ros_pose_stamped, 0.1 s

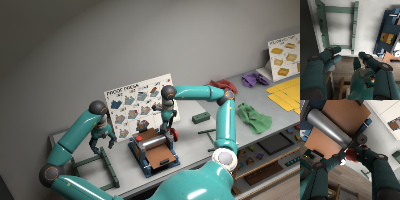R 429 -175 179, 2 0 -100, 60 -80 1, 21, tips 0 -19 145, 12 19 146, -12 20 146. L 448 168 221, -1 1 -100, -12 -99 0, 42, tips 0 30 145, 12 -29 147, -12 -29 147. Base. Camera -372 443 1177, 65 -42 -63, -54 -84 0
right_pose: {position: {x: 0.4285, y: -0.1751, z: 0.1789}, orientation: {x: 0.949, y: 0.314, z: 0.007, w: 0.005}}
right_gripper: {position: 0.0213}
right_thumb: {thumb_x: 0.0000, thumb_y: -0.0191, thumb_z: 0.1447}
right_index: {index_x: 0.0115, index_y: 0.0188, index_z: 0.1459}
right_middle: {middle_x: -0.0115, middle_y: 0.0197, middle_z: 0.1464}
left_pose: {position: {x: 0.4480, y: 0.1676, z: 0.2214}, orientation: {x: -0.998, y: 0.058, z: 0.004, w: 0.003}}
left_gripper: {position: 0.0420}
left_thumb: {thumb_x: 0.0000, thumb_y: 0.0301, thumb_z: 0.1454}
left_index: {index_x: 0.0115, index_y: -0.0292, index_z: 0.1470}
left_middle: {middle_x: -0.0115, middle_y: -0.0288, middle_z: 0.1468}
base: {forward: 0.0000, left: 0.0000, turn_left: 0.000}

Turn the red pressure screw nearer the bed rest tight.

right_pose: {position: {x: 0.4288, y: -0.1749, z: 0.1792}, orientation: {x: 0.950, y: 0.313, z: 0.008, w: 0.004}}
right_gripper: {position: 0.0051}
right_thumb: {thumb_x: 0.0000, thumb_y: -0.0031, thumb_z: 0.1377}
right_index: {index_x: 0.0115, index_y: 0.0075, index_z: 0.1416}
right_middle: {middle_x: -0.0115, middle_y: 0.0055, middle_z: 0.1412}
left_pose: {position: {x: 0.4480, y: 0.1675, z: 0.2213}, orientation: {x: -0.998, y: 0.058, z: 0.004, w: 0.003}}
left_index: {index_x: 0.0115, index_y: -0.0291, index_z: 0.1470}
base: {forward: 0.0001, left: 0.0000, turn_left: 0.000}
